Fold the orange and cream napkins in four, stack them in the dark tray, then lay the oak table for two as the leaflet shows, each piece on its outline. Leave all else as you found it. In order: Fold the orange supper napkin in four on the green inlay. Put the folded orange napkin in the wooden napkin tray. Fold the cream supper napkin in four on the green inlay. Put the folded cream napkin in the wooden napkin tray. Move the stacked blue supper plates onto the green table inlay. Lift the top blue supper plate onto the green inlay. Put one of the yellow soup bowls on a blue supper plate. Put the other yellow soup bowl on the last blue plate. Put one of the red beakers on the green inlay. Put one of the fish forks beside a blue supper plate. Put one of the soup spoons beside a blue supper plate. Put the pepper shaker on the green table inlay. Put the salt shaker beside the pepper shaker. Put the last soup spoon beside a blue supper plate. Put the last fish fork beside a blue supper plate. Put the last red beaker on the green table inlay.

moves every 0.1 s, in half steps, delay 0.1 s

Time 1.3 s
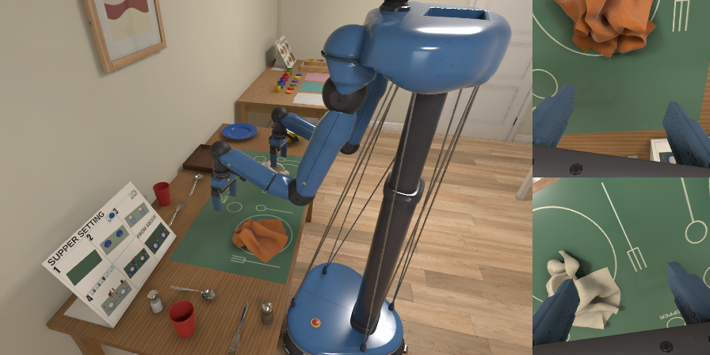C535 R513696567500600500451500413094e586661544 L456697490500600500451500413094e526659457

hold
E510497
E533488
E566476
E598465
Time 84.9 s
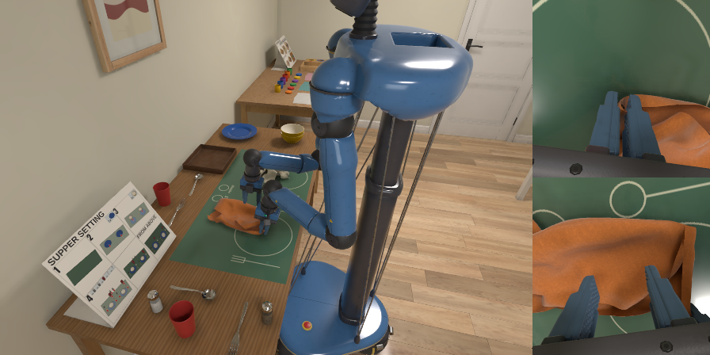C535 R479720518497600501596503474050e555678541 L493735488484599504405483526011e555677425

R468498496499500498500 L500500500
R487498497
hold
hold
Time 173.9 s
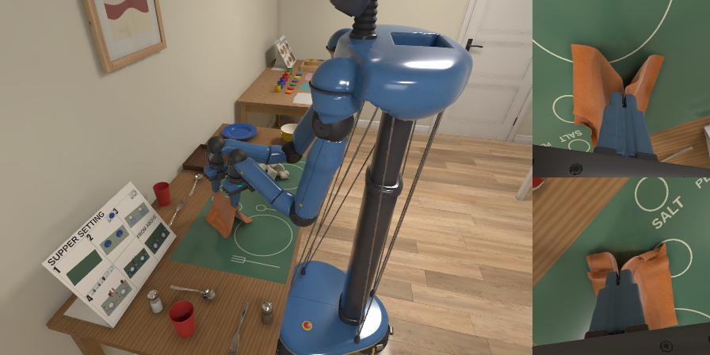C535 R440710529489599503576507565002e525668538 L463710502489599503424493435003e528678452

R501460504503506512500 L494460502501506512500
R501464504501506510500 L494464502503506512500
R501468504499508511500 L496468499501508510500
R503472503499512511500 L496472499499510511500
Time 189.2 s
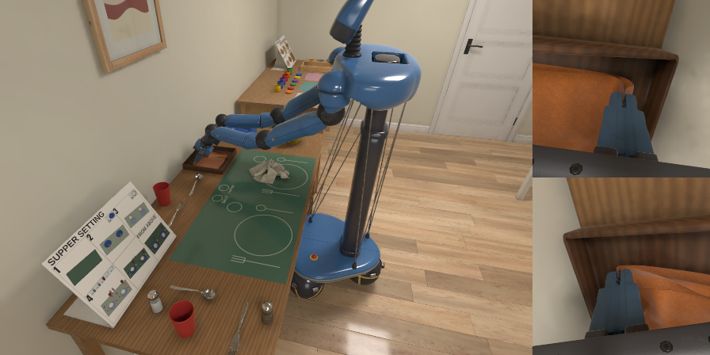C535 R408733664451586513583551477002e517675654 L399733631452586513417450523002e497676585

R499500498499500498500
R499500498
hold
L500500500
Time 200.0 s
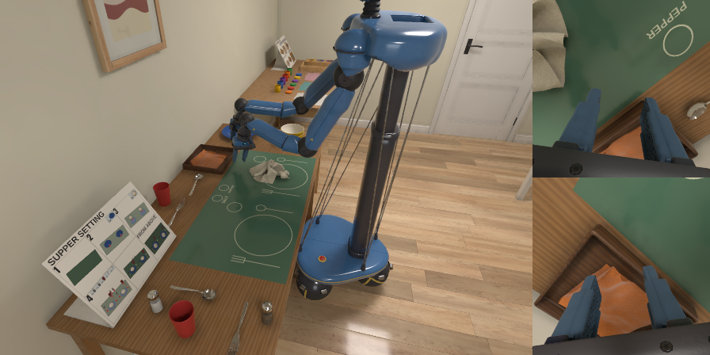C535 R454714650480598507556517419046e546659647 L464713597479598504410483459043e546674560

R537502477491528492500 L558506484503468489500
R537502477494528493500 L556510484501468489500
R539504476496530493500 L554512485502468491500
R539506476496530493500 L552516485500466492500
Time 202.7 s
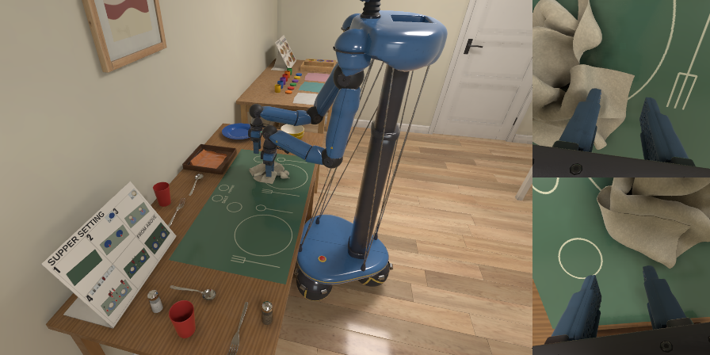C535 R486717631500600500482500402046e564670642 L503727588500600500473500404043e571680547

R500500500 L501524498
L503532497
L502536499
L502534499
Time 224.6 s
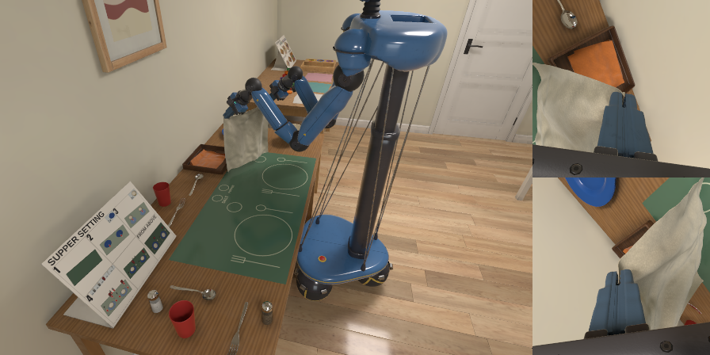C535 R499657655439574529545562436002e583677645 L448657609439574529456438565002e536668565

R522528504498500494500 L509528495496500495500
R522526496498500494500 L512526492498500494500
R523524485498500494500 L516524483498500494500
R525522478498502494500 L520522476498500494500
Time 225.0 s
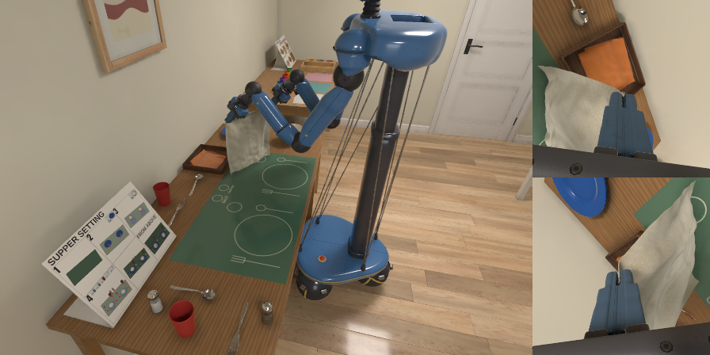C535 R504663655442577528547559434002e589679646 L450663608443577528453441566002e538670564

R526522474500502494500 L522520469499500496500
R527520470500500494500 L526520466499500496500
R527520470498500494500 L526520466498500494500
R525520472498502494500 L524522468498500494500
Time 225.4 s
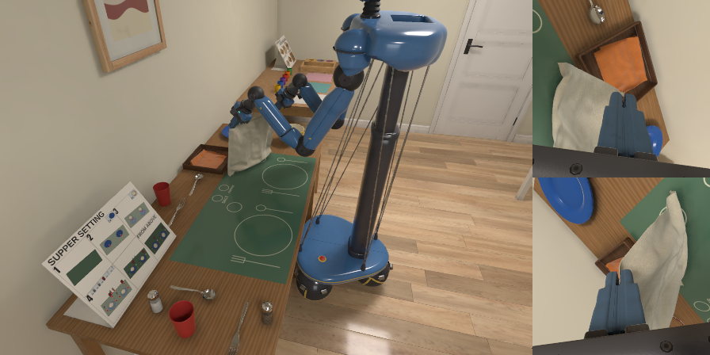C535 R509668650446579527549557434002e595679646 L456668602446579528451443566002e543673560

R524524474498502494500 L521524471498500494500
R523526477498500494500 L521526473496500495500
R521526478498500494500 L520526474496500495500
R523528477498500492500 L520526474498500494500
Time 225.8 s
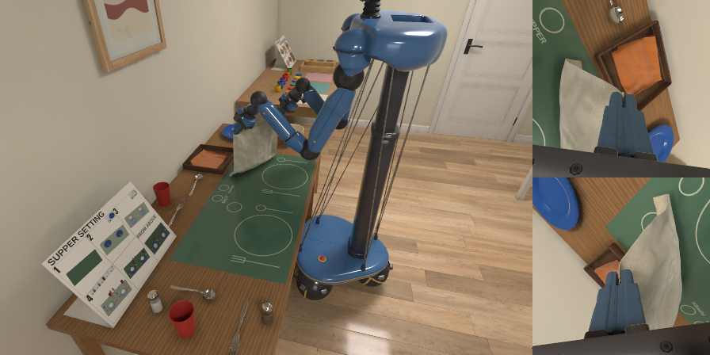C535 R514673644449582527551554433002e600680646 L461674596450582527449446567002e548675556

R523528477498500492500 L520528476498500494500
R521528478498502494500 L518528476496500495500
R521528478498502494500 L518528476496500495500
R521530478498500492500 L520528476498500494500
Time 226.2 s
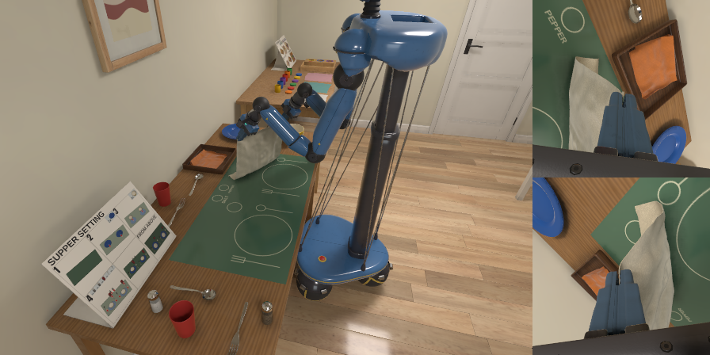C535 R518679639453584526553551432002e604680648 L465679592453584526447449568002e553677553

R521530479498500492500 L520530476498500494500
R521528478498500494500 L518528476496500495500
R523528477498500492500 L520528476496500493500
R523530477497500490500 L520528476497500490500
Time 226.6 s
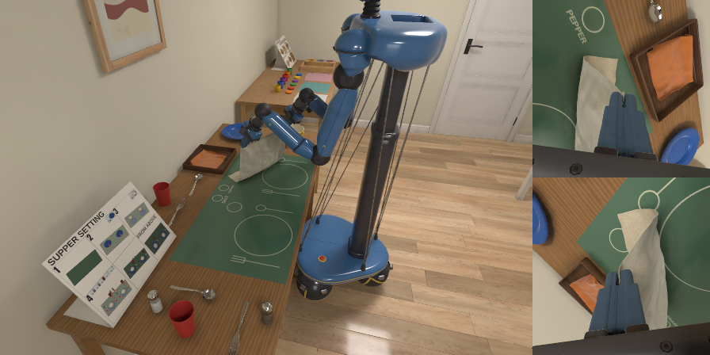C535 R523686634457587525555547431002e607680649 L470686586457587525445453569002e559678550

R521530478497500490500 L520528476497500490500
R521528478497502490500 L518528476495500491500
R523528477495502491500 L520530476495500491500
R523528477495500491500 L520528476496500493500
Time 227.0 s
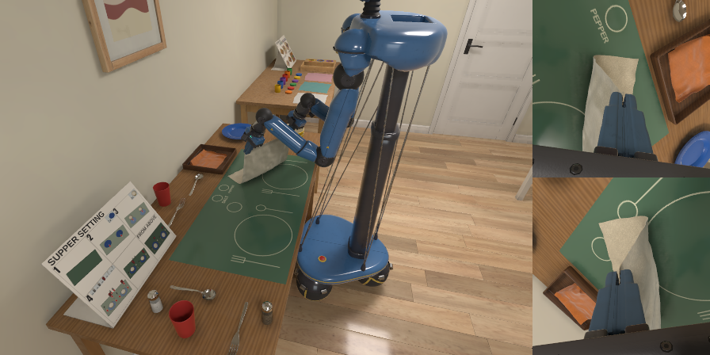C535 R528693628463590523558542430002e609680650 L474693581464590523442459570002e562679548

R523528477497500490500 L520528476496500493500
R523530477497500490500 L520528476495500491500
R521530478497500490500 L520528476497500490500
R521530478497500488500 L518528476497502490500
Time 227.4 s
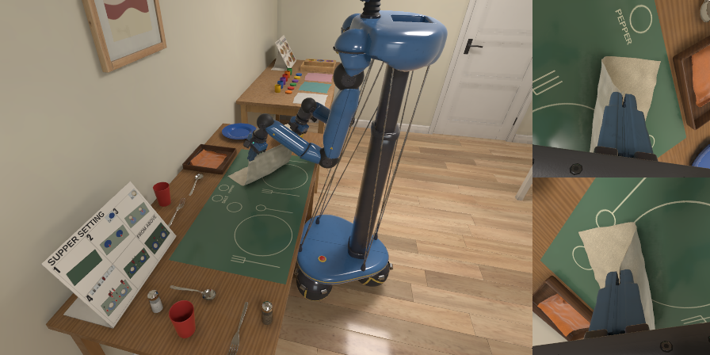C535 R532699623469593521560536429002e610680651 L479699575470593520439465571002e566680547

R523528477495500489500 L518528476495500491500
R523528477495502489500 L520528476493500491500
R523528477495502489500 L522528475493500491500
R523528477495500489500 L520528476493500490500
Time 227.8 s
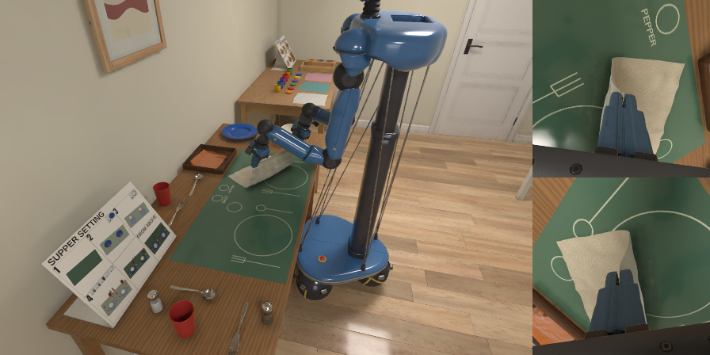C535 R536705619475595518562530428002e610680652 L483705571476595519437470572002e570680546

R523528477493500490500 L520528476493500490500
R522530475492500488500 L520528476493500490500
R523528477493500490500 L518526476493500490500
R519524480495500491500 L519524478493500491500
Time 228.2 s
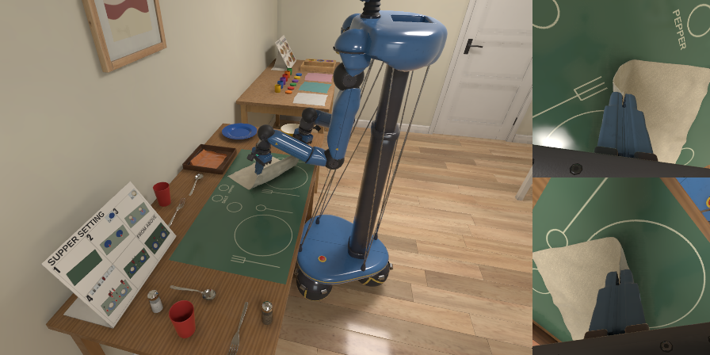C535 R542712613484598514564521426002e610680652 L488712565485598514435480574002e572680545

R515518485495500491500 L514518484496500493500
R511512488 L507510490497500497500
L503504495498500499500
R502502499499500498500
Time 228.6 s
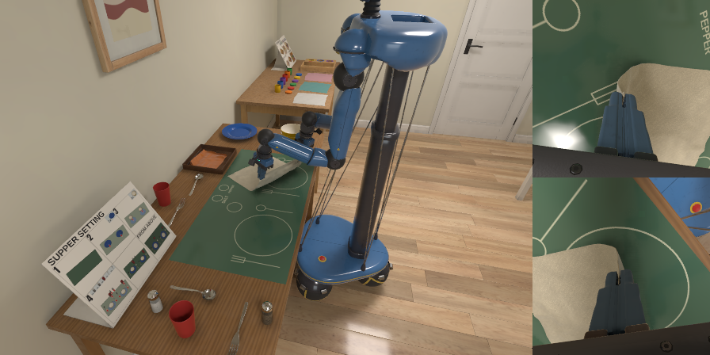C535 R545716609489599510565515426002e610680652 L491716562490599511435485574002e573680545

hold
hold
R499496502 L495496504
R494492508 L490492509
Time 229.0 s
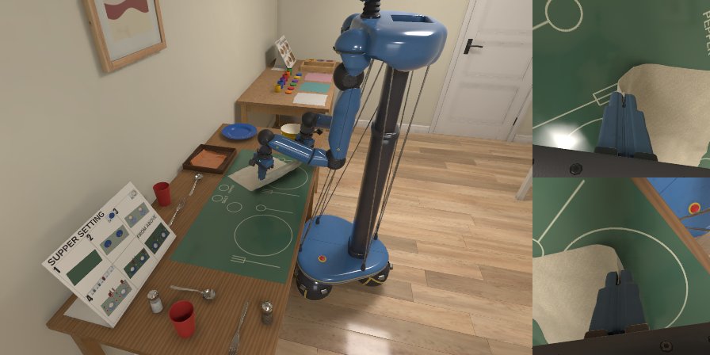C535 R545717609490599510565514426002e610680652 L492717561490599510434486574002e573680545

R485488515499500498500 L483486515498500501500
R479484521497500497500 L477484521498500499500
R478484525 L474484526
R477486527499498498500 L473484529498500499500
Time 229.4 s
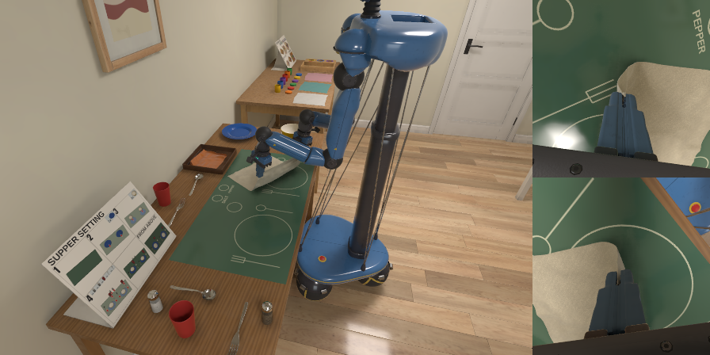C535 R542714612491599509565513425002e609680651 L489714564491599509434487574002e569680546

R476490526499498496500 L472488527
R476494526 L472492527498500499500
R474498526499500498500 L473496529
R475500528499500496500 L471498529498500499500
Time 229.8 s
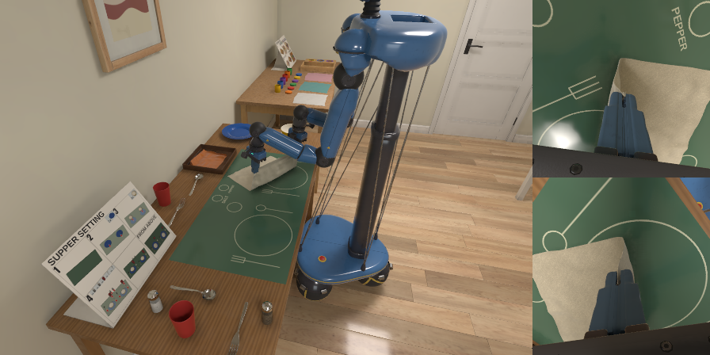C535 R536712618493599507566510426002e607680649 L483712570492599507434489575002e561679548

R475502528497500497500 L471500529498500499500
R474504526 L473502529498500499500
R475506528498500499500 L472504527495500497500
R475506528497500497500 L472506527
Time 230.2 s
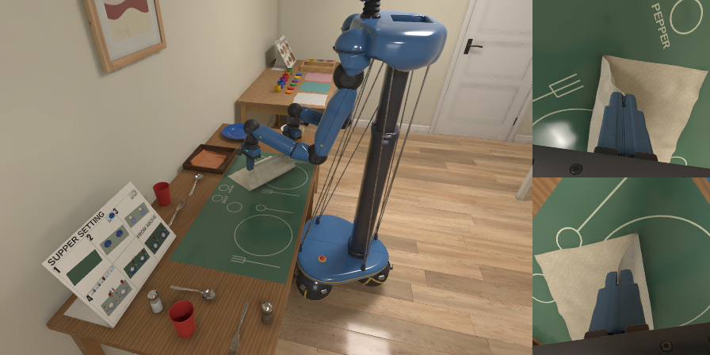C535 R531712624495600505566507426002e604680648 L477713576494600506434492575002e554677551

R474508526497500497500 L474506526498500499500
R474510526497500497500 L474508524497500497500
R476512526497500497500 L476512526495500495500
R478514525497500497500 L476514526495500497500
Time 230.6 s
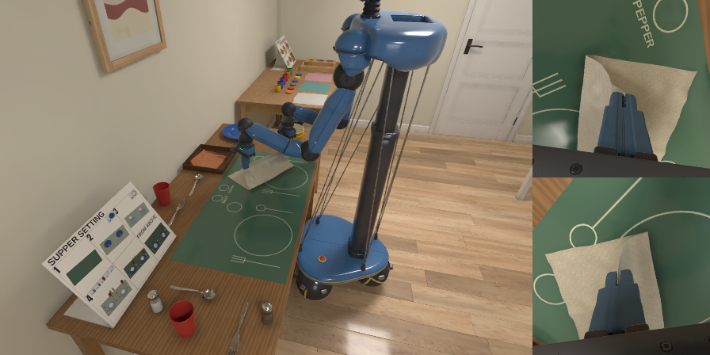C535 R525714630497600502567503426002e600680647 L471714582497600503434496575002e546674555

R478518525496500495500 L476516524495500497500
R478520525496500495500 L477520523495500495500
R477522523496500495500 L477522523496500495500
R479524522496500495500 L479522521497500497500
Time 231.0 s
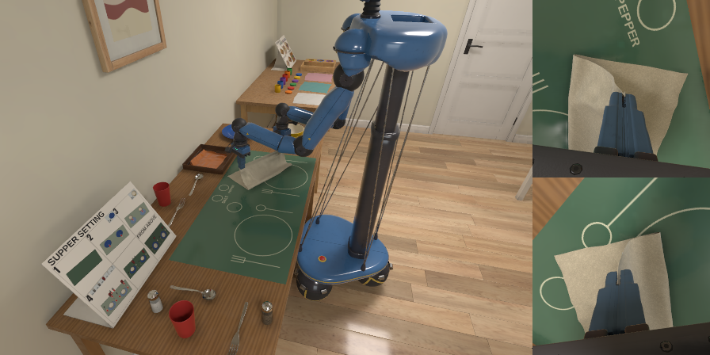C535 R520718635501600499567499426002e596680647 L466719588500600499434501575002e539671559

R481524522497500497500 L481522520495500497500
R483524521495500497500 L481522520495500497500
R483524519495500497500 L481522520497500497500
R483526519497500497500 L483524519497500497500
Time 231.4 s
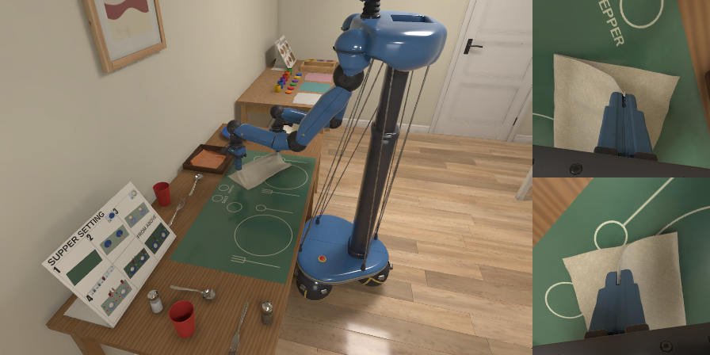C535 R515724640504600495567494426002e591679647 L461724593504600495434506575002e532667564

R485528519 L484526517496500499500
R486528516497500497500 L486526516496500499500
R489520513 L489520512
R494512508 L493512506499500498500
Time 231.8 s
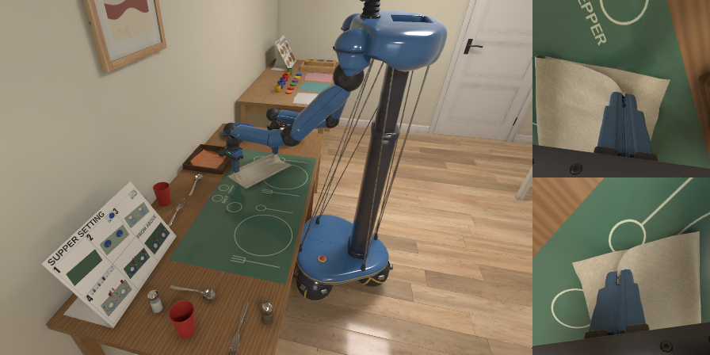C535 R511730644507599492566490426002e587678648 L458730597506600492434510575002e526662568

R499506502
hold
hold
hold
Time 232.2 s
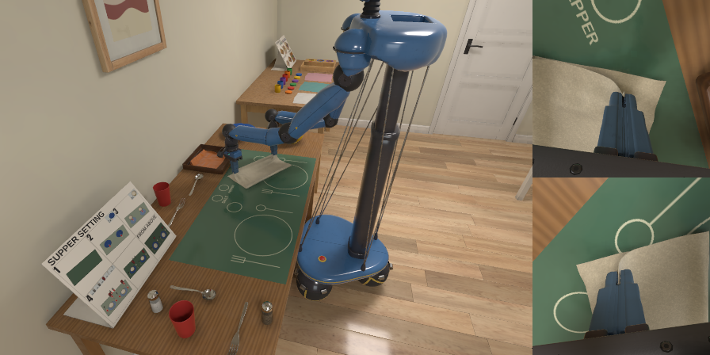C535 R511732645507599492566489426002e586678648 L457732598507599492434510575002e524660569

R499504502 L496504501
R495508504499500498500 L495508504
R493512506 L493512504498500499500
R491516507497502497500 L491516505
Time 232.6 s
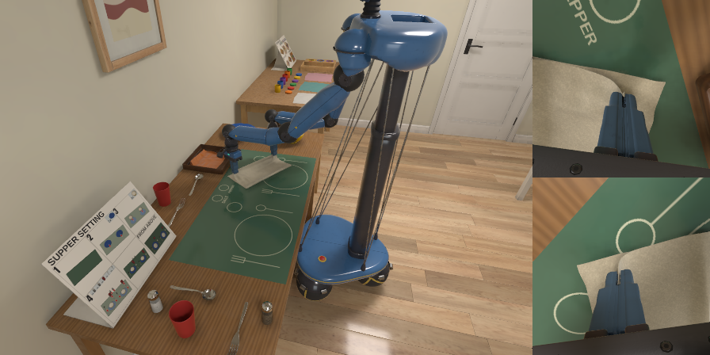C535 R510732645507599492566489426002e586678649 L456732598507599492434510575002e523659569

R490520507 L490520507498500499500
R490518507498500499500 L490518507498500499500
R493514506 L493512504498500499500
R497510503499500498500 L496508501
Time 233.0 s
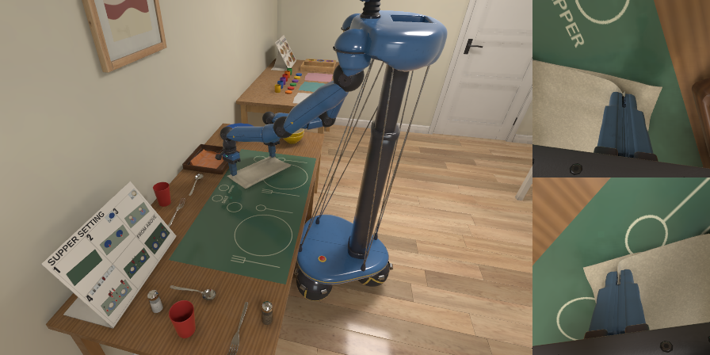C535 R508736647509599490566487426002e582677649 L454736599508599490434513574002e518653572

R499504502
L500500500
hold
hold
